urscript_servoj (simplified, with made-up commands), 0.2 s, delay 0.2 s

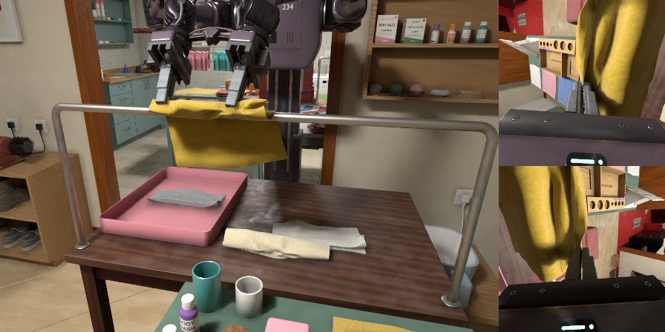R joints 89 21 -83 58 -55 -23 24, 783 -114 402, 68 8 -73, 73 1 68, 2. L joints 104 4 -116 52 -47 -4 52, 782 24 401, 68 -9 -73, -73 0 -68, 3. Torso joints 891. Base. Camera 1380 200 510, -91 -22 -35, -24 97 0
right: servoj([1.5549, 0.3752, -1.4417, 1.0154, -0.9586, -0.4087, 0.4229])
right: rq_move(249)
left: servoj([1.8173, 0.0745, -2.0295, 0.9102, -0.8139, -0.0686, 0.9055])
left: rq_move(248)
set_torso([0.891])
set_base([0.000, 0.000, 0.0000])

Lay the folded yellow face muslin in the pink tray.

right: servoj([1.5475, 0.3554, -1.4447, 0.9732, -0.9506, -0.3922, 0.4057])
right: rq_move(222)
left: servoj([1.7968, 0.0490, -2.0349, 0.8516, -0.8121, -0.0418, 0.8853])
left: rq_move(223)
set_base([0.000, 0.000, 0.0001])
